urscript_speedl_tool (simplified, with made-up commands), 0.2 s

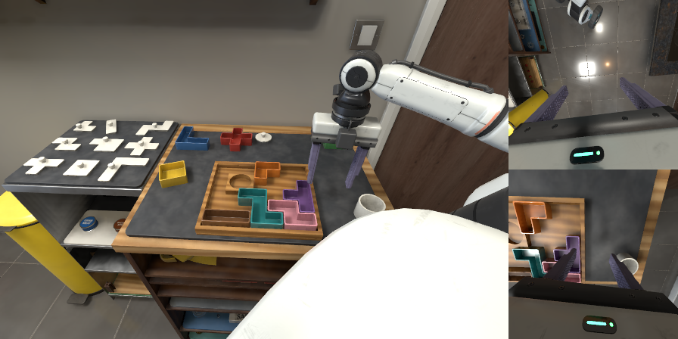R 187 390 427, -1 100 0, 98 1 -17, 82. L -468 353 -223, 0 100 0, 1 0 -100, 128. Base. Head -48 40. Camera 481, 0 64 77, 100 0 0

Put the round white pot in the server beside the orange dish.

right: speedl(in_tool([-0.063, 0.208, 0.002, 0.05, 0.03, 0.12]), a=5)
right: rq_move(92)
left: speedl(in_tool([0.000, 0.000, 0.000, 0.00, 0.00, 0.00]), a=5)
left: rq_move(0)
set_base([0.000, 0.000, 0.00])
set_head([0.00, 0.00])
